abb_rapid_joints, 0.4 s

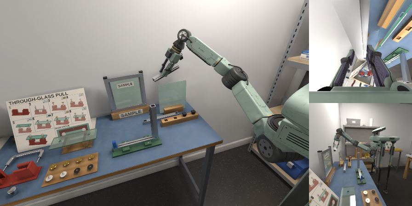R joints 24 113 -65 47 -74 94 119, 886 126 294, 29 45 -84, -94 -1 -33, 33. Torso joints 591. Base. Camera 87 570 616, 78 -35 -52, -45 -89 -8
MoveAbsJ [23.6,112.8,-64.7,47.5,-74.0,94.2,118.9], vmax, fine, tool0;
g_MoveTo 32.7;
Set_torso [590.9];
Set_base [0.0,0.0,0.0];

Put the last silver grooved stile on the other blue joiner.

MoveAbsJ [11.8,122.5,-69.4,39.8,-77.8,99.5,111.0], vmax, fine, tool0;
g_MoveTo 0.6;
Set_base [0.0,0.1,0.0];
